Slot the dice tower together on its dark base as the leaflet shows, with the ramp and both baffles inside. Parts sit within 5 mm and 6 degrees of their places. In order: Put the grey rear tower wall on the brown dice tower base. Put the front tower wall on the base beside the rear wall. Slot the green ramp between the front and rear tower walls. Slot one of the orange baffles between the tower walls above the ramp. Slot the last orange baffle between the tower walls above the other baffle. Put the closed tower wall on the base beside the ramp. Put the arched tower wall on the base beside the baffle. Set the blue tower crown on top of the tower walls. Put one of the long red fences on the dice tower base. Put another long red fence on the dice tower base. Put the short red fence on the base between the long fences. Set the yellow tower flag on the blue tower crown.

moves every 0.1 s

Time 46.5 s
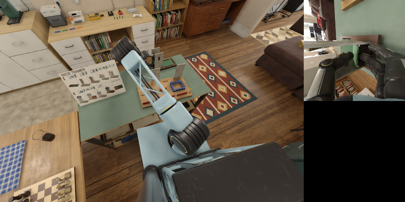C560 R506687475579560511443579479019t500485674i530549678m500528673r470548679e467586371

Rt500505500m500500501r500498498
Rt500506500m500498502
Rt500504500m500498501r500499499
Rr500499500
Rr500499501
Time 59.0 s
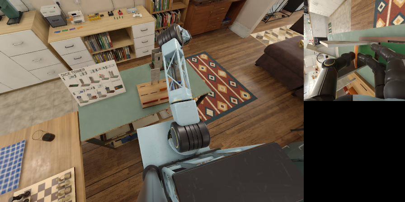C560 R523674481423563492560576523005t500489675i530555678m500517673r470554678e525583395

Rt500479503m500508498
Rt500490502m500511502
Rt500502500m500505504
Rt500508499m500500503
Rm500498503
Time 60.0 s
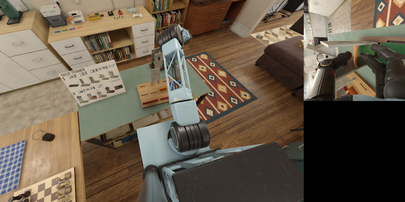C560 R524673481423563491560576523024t500478676i530554678m500526678r470554678e526583396

R517489508i500492500r500492500
R522485509i500490500r500489500
R529480510501499500500i500489500r500489500e520496500
R534476509503498500500i500488500r500489500e521496500
R531478502506496499500i500488500r500489500
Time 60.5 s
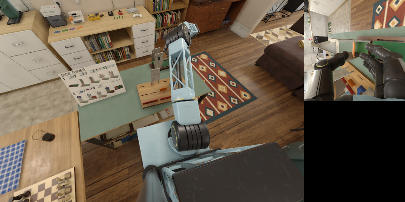C561 R539662485424564492560575527031t500472676i530538678m500526678r470538678e536583396

R524482493509493498500i500488500r500488500
R513487480512490497500t500502500i500500499r500499500
R505491469515487495500t500507498i500499499m500496499r500499499
R497494458517485494500t500499500i500497500m500501500r500497500e464454476
R490495451518483494500t500498500i500496501m500501500r500495500e459452471
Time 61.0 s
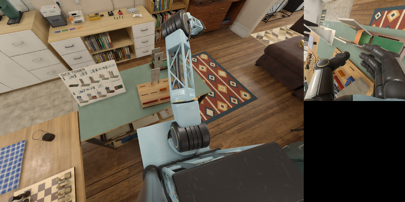C560 R544656472429570494557561555027t500475675i530532677m500525678r470532678e529567389

R487495447517482493500i500496501r500495500e461450465
R486493444516481493500i500496500e464450461
R487491443516481493500r500498500e469451457
R489490443515481493500e474452454
R493490442514481492500e480454451
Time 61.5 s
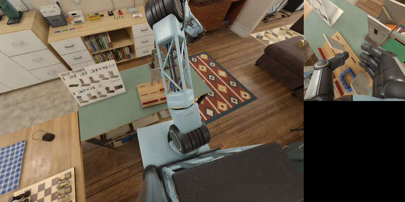C561 R538652442439580498539532587031t500472676i530527678m500526678r470527678e512541369

R496492442513480492500e486456450
R497501445512480493500e491462455
R497512449512481493500e494470461
R496527454511481493500
R493538458510481493500
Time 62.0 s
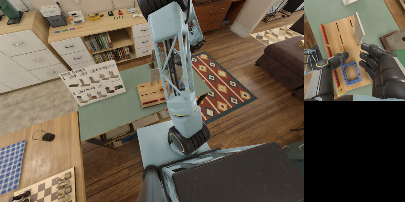C560 R536657410451587500504503600031t500472676i530527678m500526678r470527678e508524348

R490547464509483493500e492496491
R488551469508484493500e489504499
R487549475506487494500e490508505
R488543481505490496500e491509507
R492531488504493497500e493507506
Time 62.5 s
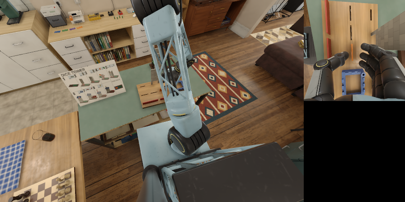C560 R529681396460591500479490597031t500472676i530527678m500526678r470527678e503527350

R495520493502496498500
R498510498
hold
R500502501
hold
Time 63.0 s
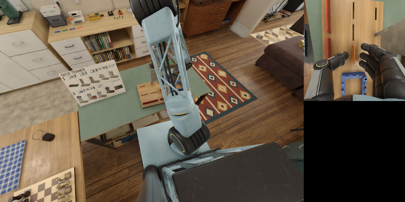C560 R529685394461592501477489597031t500472676i530527678m500526678r470527678e502529352

hold
R500507500
R499513500
R499518501
R499520501
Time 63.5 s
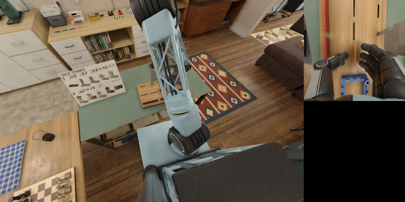C560 R528689394461592501477490597031t500472676i530527678m500526678r470527678e501532355

R500517500
R500512501
R500507501
hold
hold
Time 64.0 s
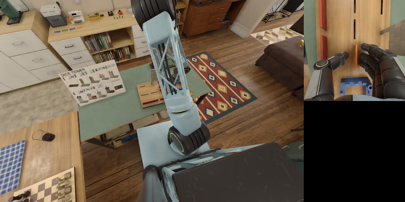C561 R528695394461592501477490597031t500472676i530527678m500526678r470527678e502536359

hold
Rt500520497i500514501m500486497r500514501
Ri500515501m500483494r500515501
Rt500520497i500515501m500483494r500514501
Rt500511498i500514500m500484493r500514500
